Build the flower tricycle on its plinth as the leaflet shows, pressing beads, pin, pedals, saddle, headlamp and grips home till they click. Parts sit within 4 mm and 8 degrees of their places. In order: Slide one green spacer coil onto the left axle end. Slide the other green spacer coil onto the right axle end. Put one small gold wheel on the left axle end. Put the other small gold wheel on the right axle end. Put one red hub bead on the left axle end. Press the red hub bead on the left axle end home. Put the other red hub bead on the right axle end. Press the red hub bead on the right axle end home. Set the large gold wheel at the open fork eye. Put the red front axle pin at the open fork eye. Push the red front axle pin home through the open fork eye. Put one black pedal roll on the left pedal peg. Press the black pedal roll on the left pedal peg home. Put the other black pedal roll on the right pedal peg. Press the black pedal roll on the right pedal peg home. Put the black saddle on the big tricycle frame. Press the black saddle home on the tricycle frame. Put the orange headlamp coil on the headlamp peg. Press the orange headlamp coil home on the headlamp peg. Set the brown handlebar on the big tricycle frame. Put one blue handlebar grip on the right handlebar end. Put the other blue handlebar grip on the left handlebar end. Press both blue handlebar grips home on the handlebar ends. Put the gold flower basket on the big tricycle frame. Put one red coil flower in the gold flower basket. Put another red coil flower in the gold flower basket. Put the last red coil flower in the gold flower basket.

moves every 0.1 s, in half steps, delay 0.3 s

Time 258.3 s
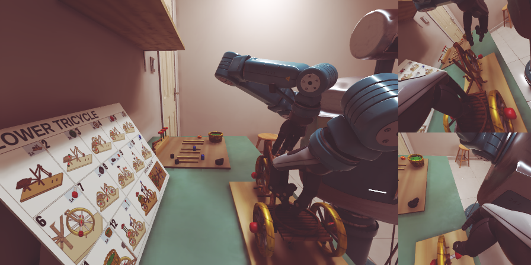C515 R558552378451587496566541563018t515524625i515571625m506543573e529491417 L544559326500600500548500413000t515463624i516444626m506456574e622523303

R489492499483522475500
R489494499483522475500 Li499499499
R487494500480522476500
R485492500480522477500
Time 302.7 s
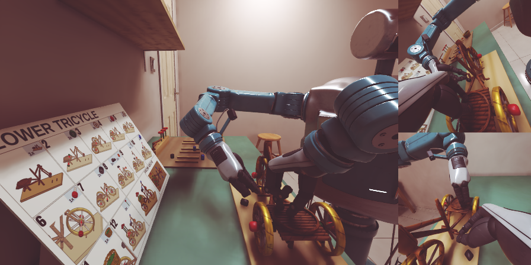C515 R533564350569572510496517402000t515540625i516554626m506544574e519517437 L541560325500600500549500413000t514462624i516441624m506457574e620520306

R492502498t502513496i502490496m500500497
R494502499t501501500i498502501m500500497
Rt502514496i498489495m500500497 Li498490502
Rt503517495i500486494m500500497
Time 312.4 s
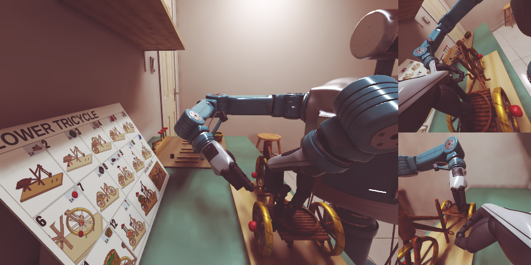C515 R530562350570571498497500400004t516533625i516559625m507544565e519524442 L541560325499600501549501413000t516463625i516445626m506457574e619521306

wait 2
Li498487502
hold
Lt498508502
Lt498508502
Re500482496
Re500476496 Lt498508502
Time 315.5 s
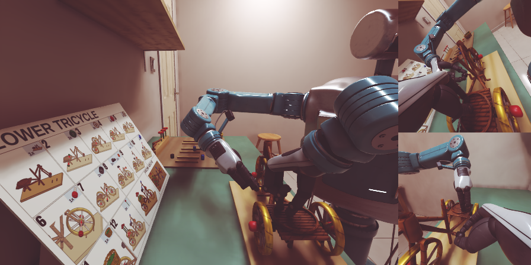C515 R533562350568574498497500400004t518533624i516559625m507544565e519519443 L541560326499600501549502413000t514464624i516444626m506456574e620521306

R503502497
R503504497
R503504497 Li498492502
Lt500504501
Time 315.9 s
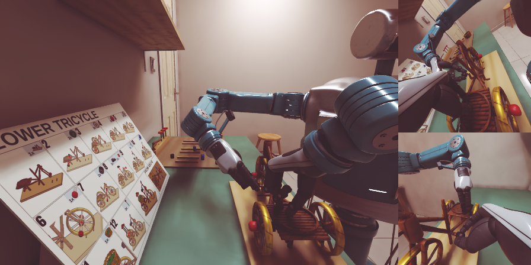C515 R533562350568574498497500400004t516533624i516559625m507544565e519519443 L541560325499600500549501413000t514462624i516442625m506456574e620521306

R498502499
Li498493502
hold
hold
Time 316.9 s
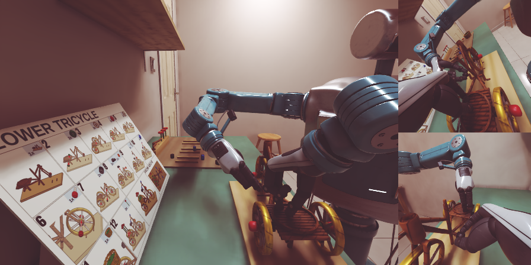C515 R534562350568574498497500400005t516532625i516560626m507544565e519519443 L541560325499600501549501413000t514463625i516443626m506456574e619521306

Rt500497500i500504500m500500501
Rm500499505
Lt502500501i499493502
Rm500500504
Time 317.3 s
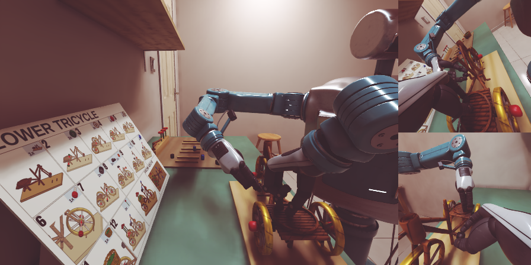C515 R534562350568574498497500400009t516529625i516563625m507544565e519519443 L541560326499600501549501413000t514464624i516443626m506456574e619521306

R494504499m500501504
R487504500 Lt502500500
R478504499
R474504499m500500502 Li499494501
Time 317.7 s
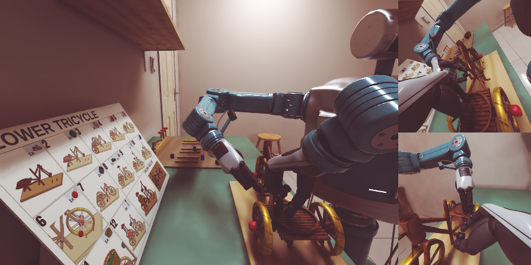C515 R534562350568574498497500400012t515528625i516566626m507543570e519519443 L541560325499600501549501413000t515463625i516443626m506456574e619521306

R478504501
hold
R494504499
Lt502499500
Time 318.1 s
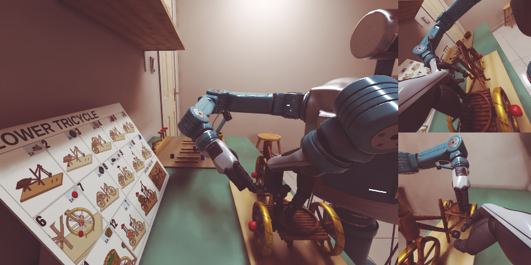C515 R531562350568574498497500400012t515528625i516566626m507544574e519520443 L541560325499600501549501413000t515464625i516443626m506456574e619521306

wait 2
Rt500504500i500497500
Rt500506500i500495500
Ri500495500 Li499495501
Rt500506500i500495500 Lt503498500
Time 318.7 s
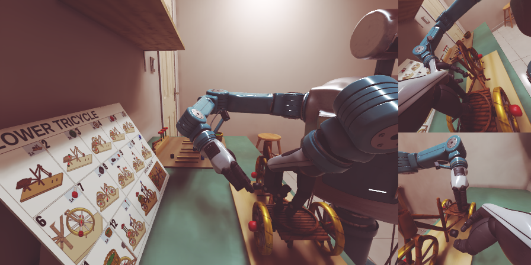C515 R530562351568574498497500400012t515528625i516565626m507544574e519520443 L541560325499600501549501413000t515463624i516443626m506456574e619521306

Rt499505500i500495500
Rt499505500i500494500
Rt500506500i501494500
Rt500506500i501494500 Li499496501
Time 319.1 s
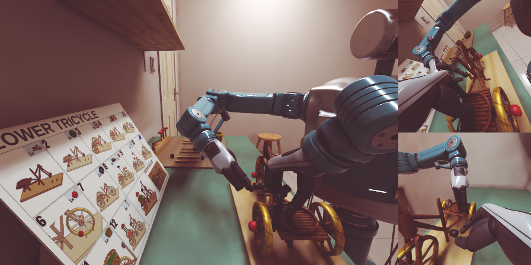C515 R530562351568574498497500400002t516535625i516560626m507544574e519520443 L541560325499600501549501413000t515463624i516443626m506456574e619521306

Rt501504499i501496499
R499504497t501512496i502488496m500500498 Li499497501
R501504498t502521491i504479491m500500497 L499534497
R505504498500502500500t501514495i502486495m500500497 L497534497
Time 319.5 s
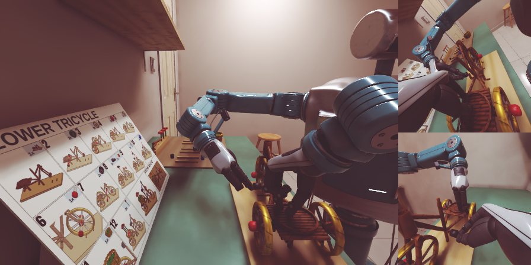C515 R530562351568574498497500400000t515541625i516554626m507544574e519520443 L541560325499600500548501413000t515463624i516442626m506456574e619521306

R509504500500506500500t501505498i501495498m500500497 L495534498
R513504500500506500500t501502499i501497499m500500497 L493534497i499497501
R518504499501506498500m500500497 L493534497t503497499
R519504498t502512495i503487495m500500497 Li499497501
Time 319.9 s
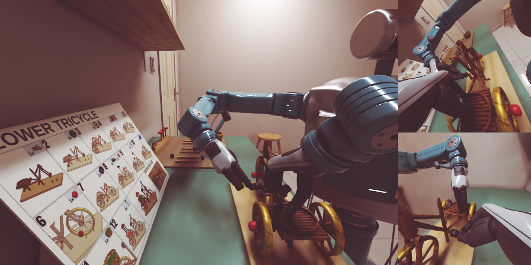C515 R530562351567574496495499400000t515542624i516552626m507544571e519520443 L541560325499600501548501412000t515463625i516443626m506456574e619521306

R521504497t503522491i505478490 Lt500497499
Rt503525488i505474487m500500497 Lt500496499
Rm500500497 Lt499495499
Rt504524489i505474487 Li499495501
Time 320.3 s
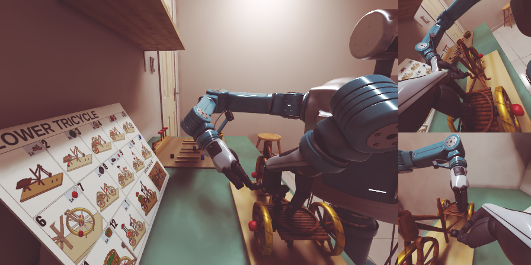C515 R531562351566574493490499401000t515543624i517552626m507544567e519520446 L540560325500600500548500412000t517465625i516445625m506456574e618520307

Rm500501498 Lt498495499
Lt498494499
R514504498502494496500t505520491i505477489 L495534498t497494498
R510504498502492496500t504506497i502492496m500499504
R502502496501490498500t502489500i499510500m500500507
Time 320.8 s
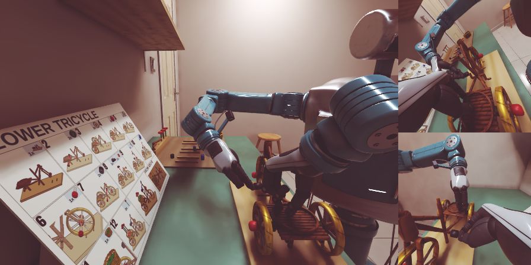C515 R531562351566575493490499401000t513544623i517552626m507544564e519520446 L540560325500600500548500412000t517464625i516444625m506456574e618520307

R495502496501488498500t501483501i498516501m499499510 L499532497
R493502497i499516500m500498505 L501532494t498498500i498493502
Ri499511500m500499504 L501532494t499499500i498492502
Ri500503499 Lt499500500
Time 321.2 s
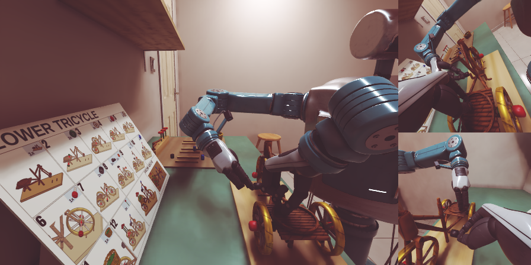C515 R531562351567574496494500400000t515540623i516554625m507544569e519520445 L540560326499600501548501412000t515460623i516446625m506456574e618521308

R496504498i500499500m500501501 Lt499501500
R497504497t501500500 Lt499502501i498492503
R502502496 L498532495t500503501i498491503
R508502497 L496532494
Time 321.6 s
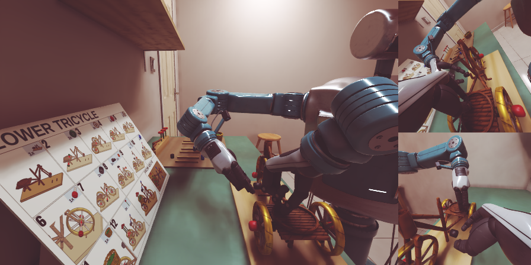C515 R530562351567574498497500400014t515527624i515568625m507543574e519520443 L540560326499600501548502413000t515459623i516445625m506456574e619521307

R514502498 L494532495t500503501i498489502
R515504496 L492532494t500504501
R511504496 Li497488502
R505504498 Lt500505501i497488502
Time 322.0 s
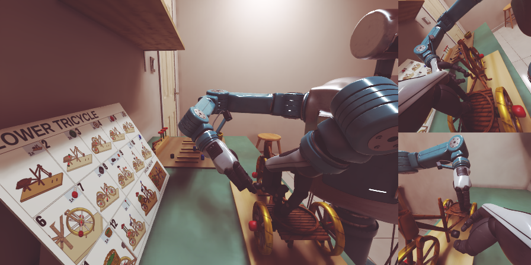C515 R532562351567574498497500400013t515527624i515567625m507543574e519520443 L540560326499600502548502412000t515460624i516447625m506456574e618521307

Lt500505502i497487503
Lt500506502
Li497486503
Lt500507502
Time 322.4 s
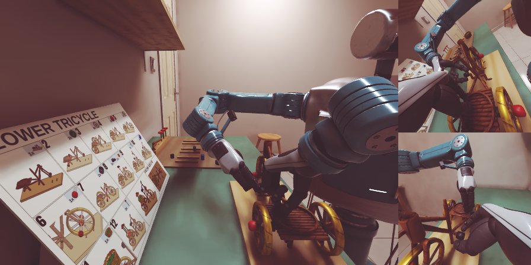C515 R534562350567574498497500400013t515527624i515567625m507543574e519520444 L540560326499600501548501412000t515460623i516446625m506456574e618521308

Rt500503500i500498500
Rt500505500i500496500 L495532496t500508502i497485503
Ri500496500 Lt501509502
Rt500504500i500496500 Li497484503
Rt500504500i500496500 Lt501510502
Rt499504500i500496500
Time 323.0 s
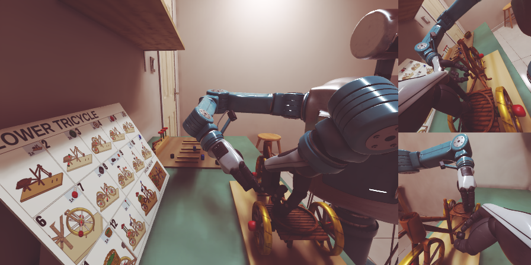C515 R534562350567574498497500400009t515530624i516564625m507543574e519520444 L540560326499600501548501412000t515460624i516446625m506456574e617520308

Rt499500500i500499500 Lt501511503i497483504
Rt500504498i501495498 Li497482504
Rt501508497i501491497m500500497 Li496481503
Rt502512496i502489496
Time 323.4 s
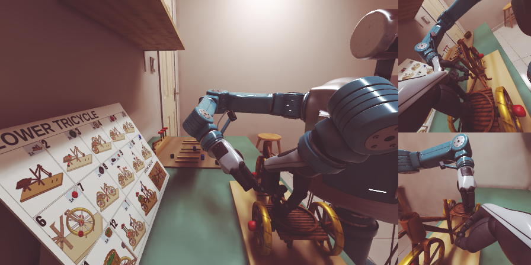C515 R534562350567574498497500400005t515533625i515561626m507544574e519520444 L539560326499600501548501412000t515460623i516446625m506456574e617521308

Rm500500497 Lt500509502i496480502
R495502498t501511497m500500497 Li496481501
R493502497m500500497 Li496480501
R492504498m500500497 Lt499509502i496480500
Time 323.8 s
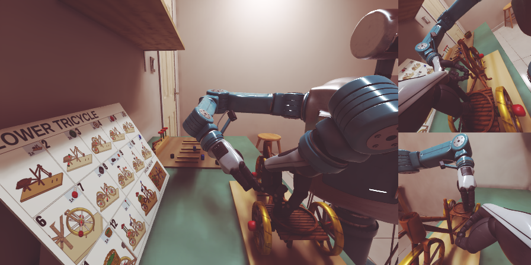C515 R534562350567574498497500400003t515534624i516560625m507544572e519520444 L539560325499600501548501413000t516463624i516445626m506456574e617520308

R492504498m500500497 Li497479499
Li497481499
R495502498t502511497m500500497 Li498483498
Li497485501
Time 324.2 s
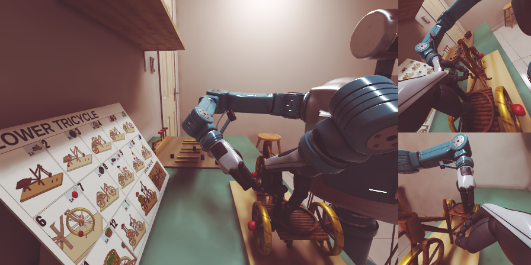C515 R534562350567574498497500400003t515534624i516559625m507544568e519520444 L539560325499600501548501413000t516462624i516445627m506456574e618520308

Rm500500497 Lt498510502
Lt498511502i497489503
Li497489504
Ri501491497m500501499
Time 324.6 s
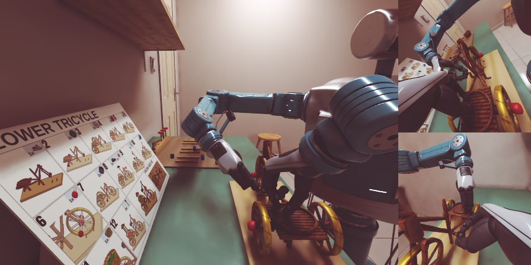C515 R533562350567574498497500400003t515534624i516559625m507544565e519520443 L540560325500600500549500413000t516461624i516441623m506456574e617520309

R495502498 Li497488504
Li497488504
R495504498
hold
